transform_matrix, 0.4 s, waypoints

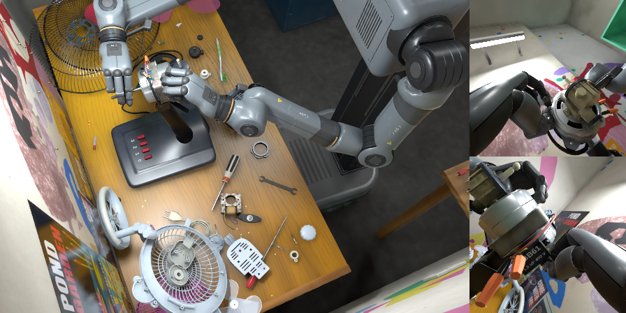R 709 -15 379, 18 61 -77, 8 77 63, 0, tips 16 47 121, 24 53 126, 6 48 123, -14 43 56. L 619 15 440, 82 -46 -33, -24 23 -94, 0, tips 17 -36 107, 25 -54 110, 6 -44 75, -13 -40 67. Base. Camera 676 587 1384, -16 -35 -93, -94 33 4
right matrix: -0.980 0.078 0.182 0.709 0.175 0.772 0.611 -0.015 -0.092 0.631 -0.770 0.379; gripper: 0.000; thumb: 0.016 0.047 0.121; index: 0.024 0.053 0.126; middle: 0.006 0.048 0.123; ring: -0.014 0.043 0.056
left matrix: -0.514 -0.242 0.823 0.619 -0.854 0.234 -0.465 0.015 -0.080 -0.942 -0.327 0.440; gripper: 0.000; thumb: 0.017 -0.036 0.107; index: 0.025 -0.054 0.110; middle: 0.006 -0.044 0.075; ring: -0.013 -0.040 0.067
base: 0.000 0.000 0.000

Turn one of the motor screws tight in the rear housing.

right matrix: -0.980 0.078 0.182 0.709 0.174 0.773 0.611 -0.015 -0.093 0.630 -0.771 0.379; thumb: 0.020 0.072 0.107; index: 0.023 0.037 0.120; middle: 0.006 0.039 0.116; ring: -0.013 0.042 0.056
left matrix: -0.514 -0.242 0.823 0.622 -0.854 0.235 -0.465 0.013 -0.080 -0.941 -0.328 0.439; thumb: 0.020 -0.053 0.098; index: 0.024 -0.039 0.099; middle: 0.006 -0.044 0.072; ring: -0.013 -0.040 0.064
